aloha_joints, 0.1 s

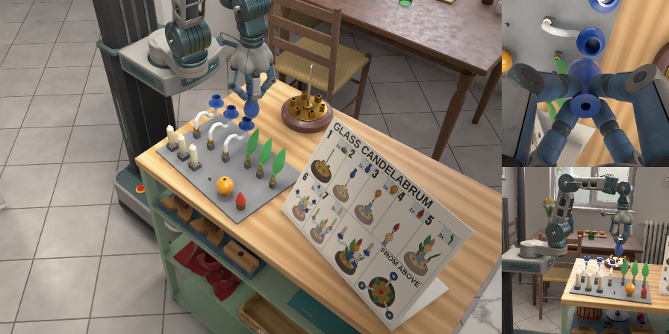R joints 14 -1 4 94 1 81 -68, 558 -117 229, 0 0 -100, 58 81 0, 18, tips 0 -19 156, 19 0 157, 0 18 157, -18 0 156. Torso joints 587. Base. Camera 1267 -898 1042, -47 51 -72, 74 67 0
[0.241, -0.022, 0.077, 1.643, 0.022, 1.418, -1.193, 0.11, 0.000, -0.019, 0.156, 0.019, 0.000, 0.157, 0.000, 0.018, 0.157, -0.018, 0.000, 0.156, 0.587, 0.000, 0.000, 0.000]

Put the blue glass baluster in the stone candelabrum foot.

[0.157, -0.032, 0.067, 1.583, -0.021, 1.495, -1.048, 0.02, 0.000, 0.002, 0.144, -0.014, 0.000, 0.135, 0.000, -0.015, 0.134, 0.014, 0.000, 0.134, 0.587, 0.000, 0.000, 0.000]
